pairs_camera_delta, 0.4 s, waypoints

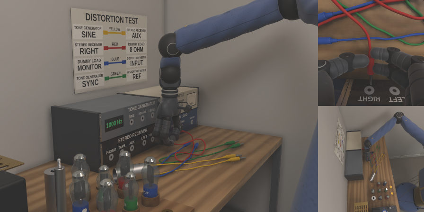R 38 140 1230, -1 98 19, -56 16 -81, 3, tips 0 -15 158, 15 8 160, -15 14 159. Base. Camera 403, 0 -98 -19

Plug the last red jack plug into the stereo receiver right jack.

position x=-11 y=-2 z=+8 rotation rx=+0.0 ry=+2.0 rz=+0.4 grip=-3 thumb thumb_x=+0 thumb_y=+14 thumb_z=-8 index index_x=+0 index_y=-11 index_z=-6 middle middle_x=+0 middle_y=-10 middle_z=-5 | base forward=+0 left=+0 turn_left=+0.0
